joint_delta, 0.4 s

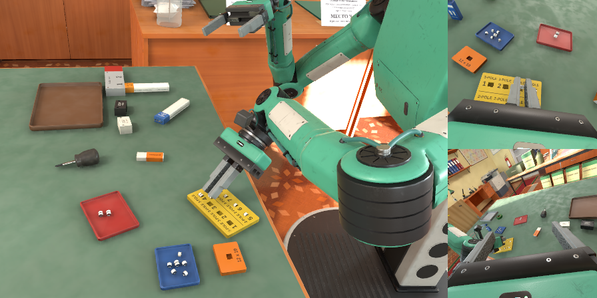R joints 32 23 -13 134 -129 76 22, 547 -104 264, 66 70 -27, 64 -72 -28, 110. L joints 86 38 -106 122 -143 102 122, 569 217 46, 59 43 -68, 58 -81 0, 9. Torso joints 473. Camera 633 820 568, -10 -82 -57, -99 6 10

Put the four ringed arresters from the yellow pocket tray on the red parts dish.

R501500500500500501500500 L519508493468492446451497
